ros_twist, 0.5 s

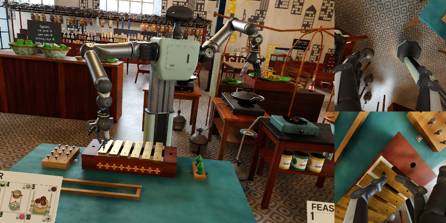R 373 -545 942, -5 -3 -100, -94 -35 6, 17, tips 0 -17 144, 23 102 129, 0 18 146, -23 101 130. L 313 464 1305, 0 0 -100, 0 -100 0, 126, tips 0 76 145, 23 -74 147, 0 -74 147, -23 -74 147. Base. Camera 1542 -759 1517, -85 43 -31, 42 90 9

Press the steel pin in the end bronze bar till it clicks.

right_twist: {linear: {x: 0.001, y: -0.001, z: -0.022}, angular: {x: 0.00, y: 0.00, z: 0.00}}
right_gripper: {position: 0.023}
right_thumb: {thumb_x: 0.000, thumb_y: -0.004, thumb_z: 0.000}
right_index: {index_x: 0.000, index_y: 0.000, index_z: 0.000}
right_middle: {middle_x: 0.000, middle_y: 0.000, middle_z: 0.000}
right_ring: {ring_x: 0.000, ring_y: 0.000, ring_z: 0.000}
left_twist: {linear: {x: -0.001, y: 0.001, z: 0.000}, angular: {x: 0.00, y: 0.00, z: 0.00}}
left_gripper: {position: 0.126}
left_thumb: {thumb_x: 0.000, thumb_y: 0.000, thumb_z: 0.000}
left_index: {index_x: 0.000, index_y: 0.000, index_z: 0.000}
left_middle: {middle_x: 0.000, middle_y: 0.000, middle_z: 0.000}
left_ring: {ring_x: 0.000, ring_y: 0.000, ring_z: 0.000}
cmd_vel: {linear: {x: 0.000, y: 0.000}, angular: {z: 0.000}}
